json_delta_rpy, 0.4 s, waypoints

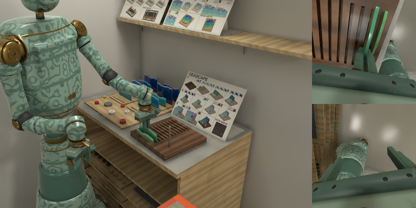R 333 -241 922, 0 0 -100, 0 -100 0, 110. L 491 134 944, 5 -3 -100, -53 -85 0, 5. Base. Camera 1010 -1096 1707, -32 85 -41, 93 36 1

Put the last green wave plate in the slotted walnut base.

{"right": {"position": {"x": -0.1, "y": 0.0, "z": 0.0}}, "left": {"position": {"x": -0.3, "y": 1.0, "z": -9.3}, "rotation": {"roll": 0.8, "pitch": 1.2, "yaw": 0.0}, "grip": 0.00}}
